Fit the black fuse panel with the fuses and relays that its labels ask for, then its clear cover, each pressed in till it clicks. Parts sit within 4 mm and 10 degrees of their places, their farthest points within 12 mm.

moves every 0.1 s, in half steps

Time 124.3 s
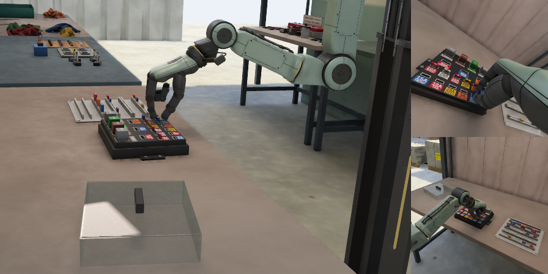C517 R476588588486599495402485484001t519542648i521573651m508552585r486550575e594558617

R498498500501498488500t501502501i501494500r500498506
R496498500502498478500i501494500
R494498501502500484500t500504500i500494500
Rt500505500i500498499
Rt500505500
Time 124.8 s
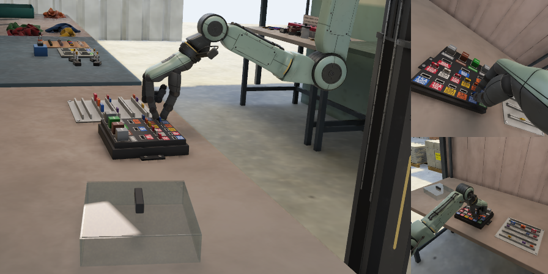C517 R475587589496600496402496483000t519546649i522567650m508552589r486548580e587558616

R502498500t500500499i500498500
Rt500504498i501491498m500500499r500500499
Rm500500496r500500496
Rt501505499i501493498
Rt501506498i501495498m500500496r500500497
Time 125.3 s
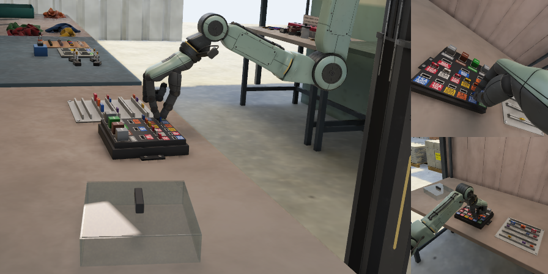C517 R475587589496600496402495483000t519547648i522564650m508552585r486548576e587558616

Rr500501498
R500504500
R500506500
R502510500m500500501
R502516500t501505499r500500501
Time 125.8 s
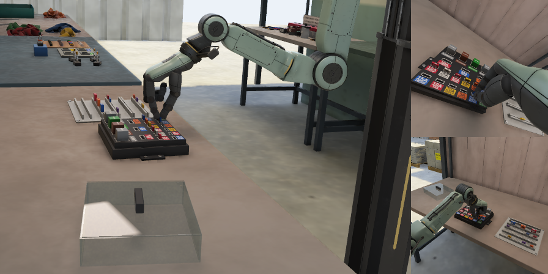C517 R476588589496600496402495483000t519548648i522565650m508552584r486549575e587558616

R504522500
R504526500
R504526500
R502526500i501493498
R502522500
